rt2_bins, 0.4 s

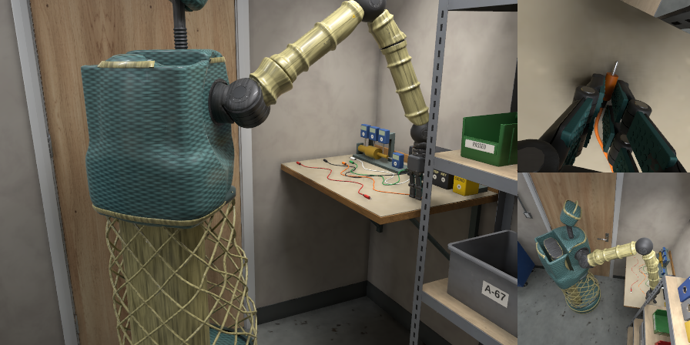R 427 -740 18, 0 0 -100, -79 61 0, 10. Base. Camera -1254 -851 564, 88 39 -28, 40 -92 -2

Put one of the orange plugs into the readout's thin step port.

0 139 130 165 128 127 178 255 128 128 128
